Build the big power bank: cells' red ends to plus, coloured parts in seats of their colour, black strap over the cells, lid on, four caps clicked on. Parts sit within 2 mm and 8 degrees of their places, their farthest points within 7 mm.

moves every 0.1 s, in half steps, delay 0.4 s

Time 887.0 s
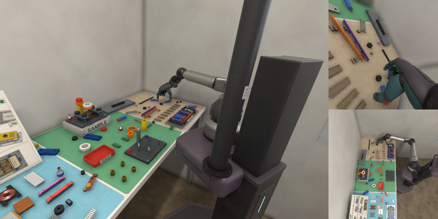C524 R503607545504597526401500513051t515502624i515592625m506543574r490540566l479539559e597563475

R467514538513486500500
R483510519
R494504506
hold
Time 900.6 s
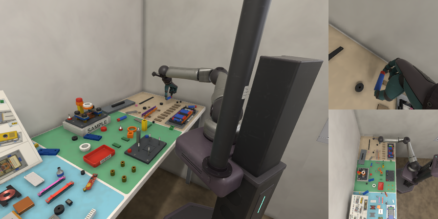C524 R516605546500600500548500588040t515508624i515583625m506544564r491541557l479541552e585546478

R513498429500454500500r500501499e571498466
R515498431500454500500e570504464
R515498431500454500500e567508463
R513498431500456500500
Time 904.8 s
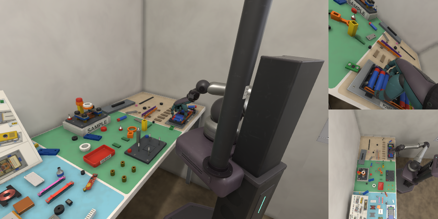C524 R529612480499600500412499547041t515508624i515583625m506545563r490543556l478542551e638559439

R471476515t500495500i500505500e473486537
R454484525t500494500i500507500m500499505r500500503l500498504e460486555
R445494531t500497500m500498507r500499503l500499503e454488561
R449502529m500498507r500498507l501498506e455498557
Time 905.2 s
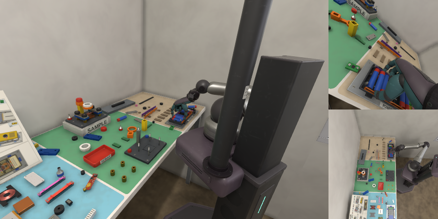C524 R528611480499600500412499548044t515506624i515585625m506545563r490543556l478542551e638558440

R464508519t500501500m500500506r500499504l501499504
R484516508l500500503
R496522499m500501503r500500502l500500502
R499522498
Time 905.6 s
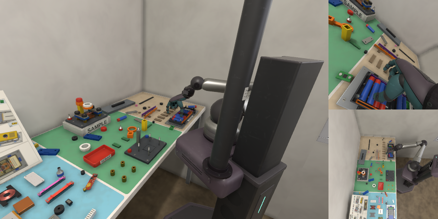C524 R520609485500600500412500547051t515501624i515591625m506543570r490541560l478540555e631556450

R501520497t501503500r500500502
Rt501504501r500500502l501500501
hold
Rt501505501
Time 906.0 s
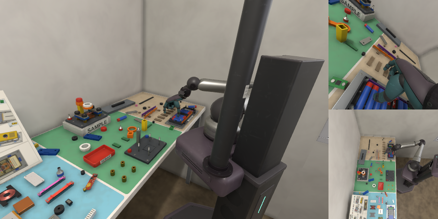C524 R518611487500600500412500548053t514500624i515591625m506544574r490541564l478539558e628557453

hold
R502512499t501506501
R502500499501502504500
R504488499501506504500
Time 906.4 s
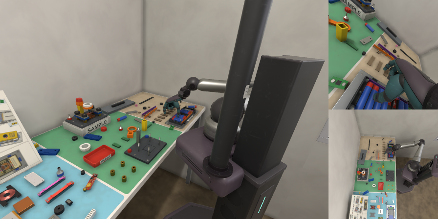C524 R518612487502600499412502548053t515500624i515591625m506544574r490541565l479539559e628556453

R505476502502516506500t501506501e509496488
R508468505502526506500t500502500
R514468516499536504500t500498499
R522470524499542503500
R526476531497544503500t500497500
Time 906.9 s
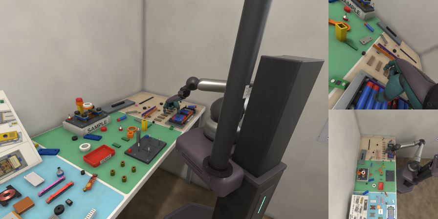C524 R518611487501600499413502550048t515504625i515591625m506544574r490541565l479539559e628555453

R529480532497546503500e505478490
R529486534499546503500e504484492
R530488536499546503500e501486496
R530492536499546503500e499486498
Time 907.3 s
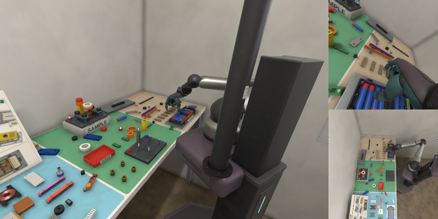C524 R521605490499600498426500567049t516503624i515591625m506544574r490541565l479539559e629551451

R530494536499546503500e498488501
R530496536499546503500
R530496536499546503500
R532496535499546504500
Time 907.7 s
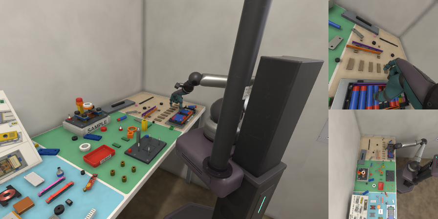C524 R526603496496600497448500585051t515502625i515591625m506544574r490541565l479539559e629548450

R532498535501546504500e492492507
R531500533501546504500e491496510
R529500534501546502500e486498516
R530500536499546503500e488492513
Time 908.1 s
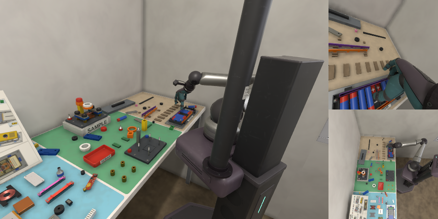C524 R531602503493600498474500597051t515502625i515591625m506544574r490541565l479539559e628546450

R530498536501546504500e484492514
R532498535501546504500e484492514
R531498533501546504500e481496518
R532498535501546504500e481496518
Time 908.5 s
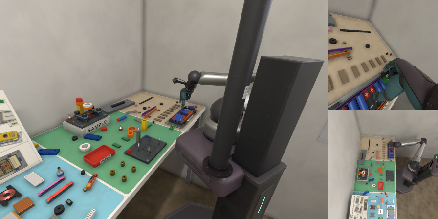C524 R537602510490600500502500600051t515502625i515591625m506544574r490541565l479539559e627545452

R529500534501546504500e479494518
R529500534503546501500e478496521
R529500534503546501500e478498521
R529500534503546501500e477504523
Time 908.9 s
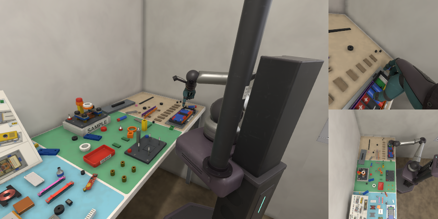C524 R542602516488599503530500595051t515502625i515591625m506544574r490541565l479539559e624544455

R529500534503546503500
R529502534503546503500
R531504533503546503500
R529506534503546501500
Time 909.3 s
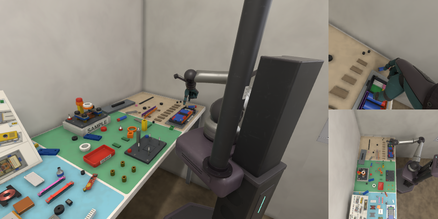C524 R547603523488599508556500583051t515502625i515591625m506544574r490541565l479539559e620544458

R529508532504546501500e473514525
R527512533504546501500
R526516531504546501500
R522522526503544501500e468502522
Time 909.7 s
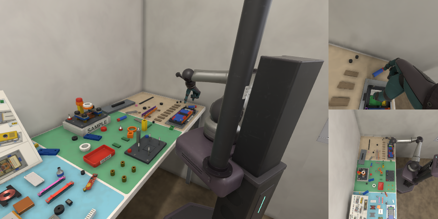C524 R553603530489599513577500564051t515502625i515591625m506544574r490541565l479539559e616544462

R518524519503538501500e468490518
R510522511504530501500
R506516504504522501500
hold
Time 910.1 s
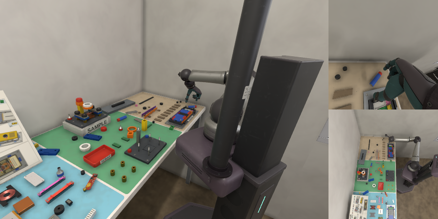C524 R558606536493598517592500540051t515502625i515591625m506544574r490541565l479539559e610547466

R501504497
hold
hold
hold
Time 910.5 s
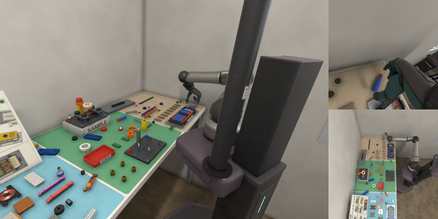C524 R560610539495598520597500523051t515502625i515591625m506544574r490541565l479539559e607546469

hold
hold
hold
R501496497
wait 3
R499514498
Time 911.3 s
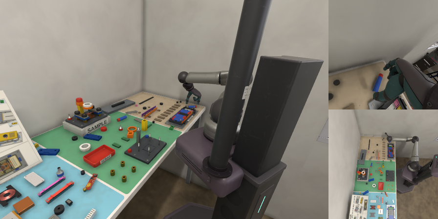C524 R560610538495598521597500522051t515502625i515591625m506544574r490541565l479539559e607546469

R499528498498502501500
R499534498
R499528498
R499518498
hold
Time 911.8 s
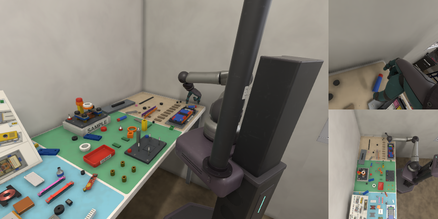C524 R560611538495598521597500522051t515502625i515591625m506544574r490541565l479539559e606547469

hold
hold
Rt500505500i500493500
Rt500511500i500488500
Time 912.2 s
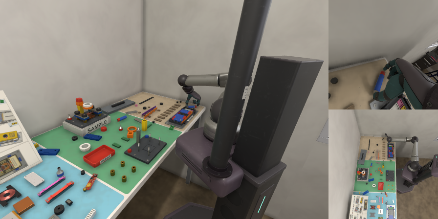C524 R560616538495598520598500521051t515502625i515591625m506544574r490541565l479539559e606549470

Rt500511500
Rt500499500i500499500
Rt500502500i500496500
Rt500507500i501491500m500500497r500500498l500500498
R499496498t500511499i501488499r500500497
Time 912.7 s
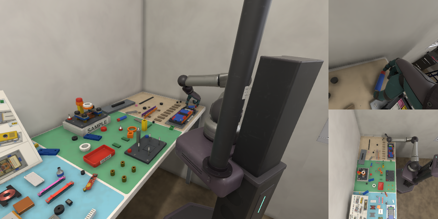C524 R560616538495598520598500521042t515508625i515584625m506544574r490541565l479539559e606549470

R499488498500496500500m500500497l501500497
R501476497502492499500t501512499i501488499m500500497r500500497e512492491
R501470496502482499500t501513500m500500497r500500497l501501498e517488488
R500466494500472500500m500500497l500500498e527482480
R498466490500462500500m500500497r500500497l500500498e533476473
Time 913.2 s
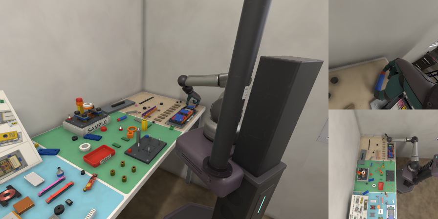C524 R560616538495598520598500522041t515507624i515583625m506544572r490541563l479539558e606548469

R495464487500456500500e537474467
R493466481500454500500m500500497r500501497l500501498e540478464
R490468478500454500500e538482465
R489472474500454500500m500500497l500501498
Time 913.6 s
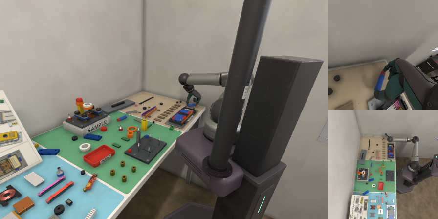C524 R560611538493598519594500533041t515507625i515582625m506544568r490541560l479540555e610545466

R487476471500454500500
R487478469501454502500m500501498r500501499l500501499
R484482468501454502500e539496460
R483486466500454500500e538502463
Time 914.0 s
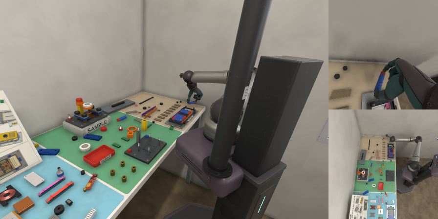C524 R558606535488598516581500558041t515507625i516582625m506544565r490541557l478540552e617542460

R483488466500454500500e536504464
R483490464500454500500e537504461
R483492466501454502500e535508462
R483492466501456502500e531510463
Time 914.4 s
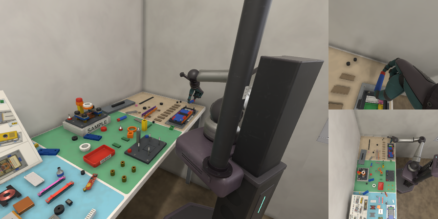C524 R555602530484598513562500579041t515507625i516582625m506545562r490542556l478541551e624540453

R483494466500456500500e530512466
R483496464500454500500e528514466
R483496464500454500500e525516470
R483498464501454502500
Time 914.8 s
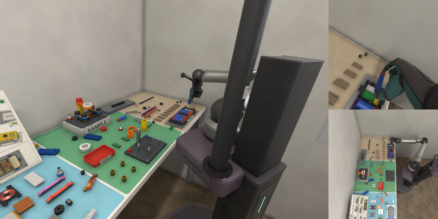C524 R552601524481598508537500593041t515507625i516582625m506545562r490542556l478542551e630541446

R481498466501454502500
R481500464500454500500
R481500466500454500500e520522478
R483500466500454500500e517524481
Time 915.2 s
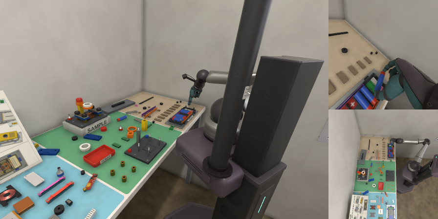C524 R549600517480598502510500599041t515507625i516582625m506545562r490542556l478542551e635544441

R483500466500454500500e514532486
R481500464500454500500
R481502464500454500500
R481504466500454500500
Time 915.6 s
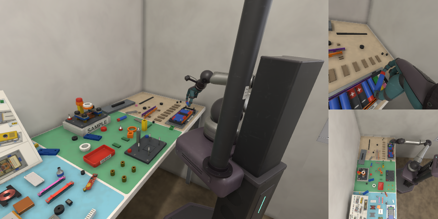C524 R546601511480598496482500598041t515507625i516582625m506545562r490542556l478542551e638547437

R481506466501454502500e504540501
R481508466499454503500e502548506
R481510466498454501500e501544508
R481514466500454500500e496542512
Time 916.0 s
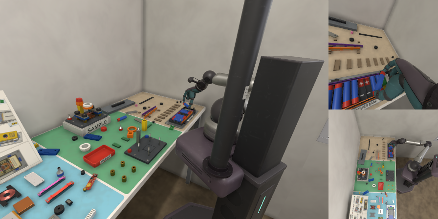C524 R543601505482598491455500589041t515507625i516582625m506545562r490542556l478542551e640552435

R482516468500454500500e494544517
R487520475500458500500
R489522481500462500500
R493520488500470500500
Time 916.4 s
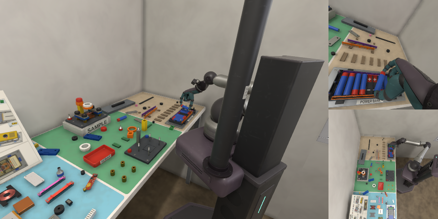C524 R540603499485598486432500573041t515507625i516582625m506545562r490542556l478542551e640560437

R495514493500478500500
R499508496500488500500
hold
hold
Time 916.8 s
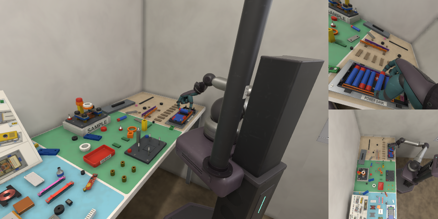C524 R538606495489598483416500554041t515507625i516582625m506545562r490542556l478542551e638566439

hold
R498508501503500501500
R496518501503500503500
R498522501
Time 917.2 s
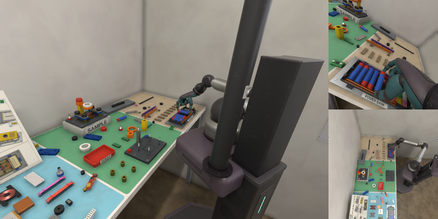C524 R537608495490598482412500548041t515507625i516582625m506545562r490542556l478542551e638567440

R499520498
Re501510497
hold
R499500498
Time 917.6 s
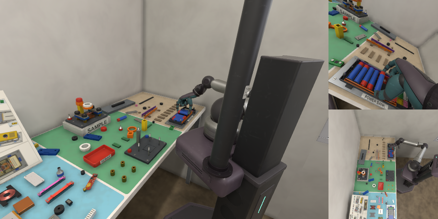C524 R537611495489598483412498548041t515507625i516582625m506545562r490542556l478542551e638569440

hold
Rt502512499i500489499r499501499
R499500498t502509500i500492500
Rt500503500i500497500r501500500
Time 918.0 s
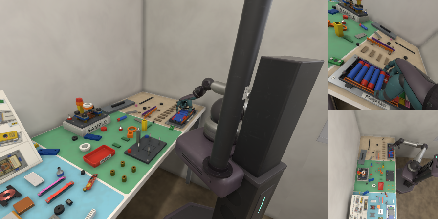C524 R537612495489598483412498548041t515507625i516582625m506545562r490542556l478542551e638571439

Rt499499500i500501500r501499500
R496488499503500497500t499497500i500503500
R489478504505500492500t500495500i501505500
R469476513509500490500t500494500i501508500m500499505r499499502l501498502e479468535
R451484522512500491500t500497500i500506500m500499506r499499506l501497503
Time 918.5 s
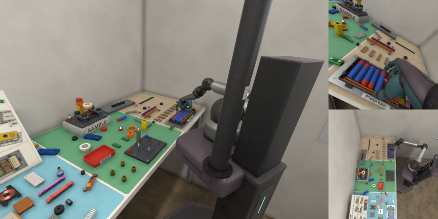C524 R537612495489598483412498548043t516506624i515584625m506545562r491542556l478542551e638571439

R444494527512502493500t499500500i499503500m500500506r500499505l500498505
R449500525512502493500i499500500m500500506
R466508517m500500506r500500502l500500503
R484516508t500501500r500500502
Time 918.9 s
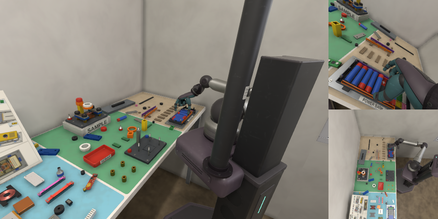C524 R533609497493599487412500547052t515501625i516591625m506544566r490541558l479540553e635566445

R496522501m500500502l501500502
R499522498r500500502e498520501
Rr500500502l500500502e502516499
Rt500503500r500500502
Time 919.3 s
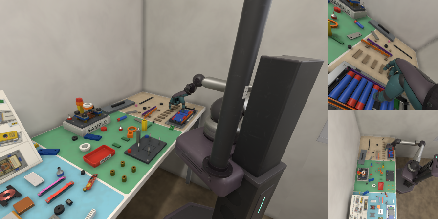C524 R526610501496600493412500548052t514501624i515592625m506544573r490541563l478539557e630562451

Rt501504500
hold
Rt501505501
R501510496t500504501i500501500
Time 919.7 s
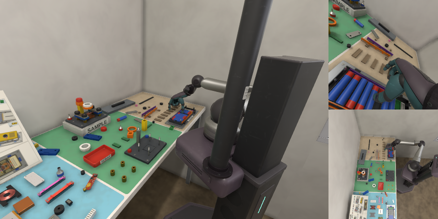C524 R526612502497600492412501548053t515500624i515591625m506544574r490541565l478539559e630563452

R501498496501498504500
R495486493501494504500
R475478490503484503500t501504501
R449474482503474503500t500501500e471502532
R425482476503464501500t500498500e453510551
R413488472503458501500e439512560
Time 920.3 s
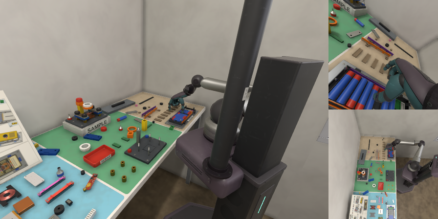C524 R526611501498600492412502547051t515503625i515592625m506544574r490541565l478539560e630563452

R406494470502454499500e430510564
R406496468504454499500e423512562
R404498469504454501500e416510560
R406498468503454501500e414512555
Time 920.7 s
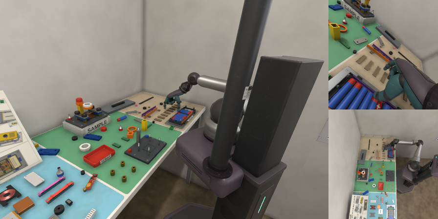C524 R515608498498600493404500529051t515502625i515592625m506544574r490541565l478539560e623563459

R406498468503454501500e408512552
R406498468503454501500e401514549
R406500468503454501500e395516545
R406496468503454501500
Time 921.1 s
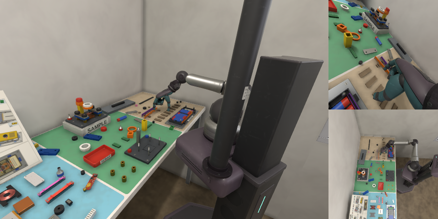C524 R498607493500600495400500501051t515502625i515592625m506544574r490541565l478539560e608565470

R406500468503454501500
R406498468503454501500e384506527
R406498468503454501500e380510520
R406500468503454503500
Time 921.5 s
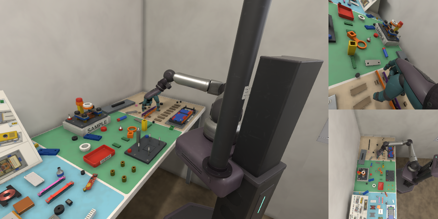C524 R481607488501600496404500473051t515502625i515592625m506544574r490541565l478539560e590567478

R406502468503454503500
R408504470503454503500
R413504472503456501500e378502491
R423508475503460501500
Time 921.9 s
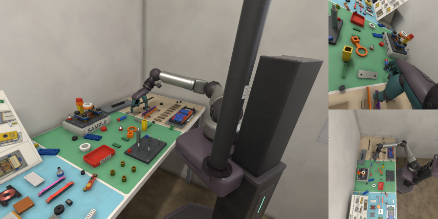C524 R464607483502600498415500447051t515502625i515592625m506544574r490541565l478539560e570568482

R441512479501470502500
R463512486501480502500
R483508494501488502500
R495504498
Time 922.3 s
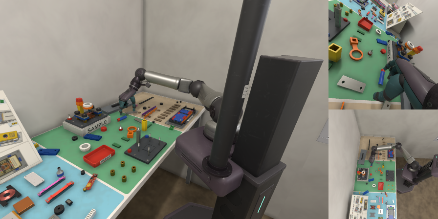C524 R448609478501600500433500426051t515502625i515592625m506544574r490541565l478539560e549568481

hold
hold
hold
hold
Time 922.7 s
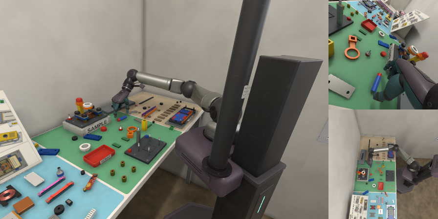C524 R443610476500600500441500419051t515502625i515592625m506544574r490541565l478539560e541569479

hold
hold
R504498501
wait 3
R502512499
R500526500500502500500
R501534502
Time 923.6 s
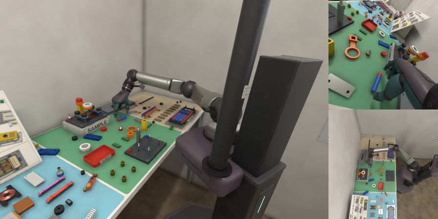C524 R443611476500600500441500419051t515502625i515592625m506544574r490541565l478539560e542569479

R503530501
R502518499
hold
R502500499
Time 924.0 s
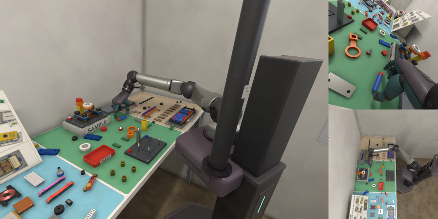C524 R443614477500600500440500420051t515502625i515592625m506544574r490541565l478539560e542570479

hold
hold
Rt500510500i500488500
hold
Rt500509500i500490500
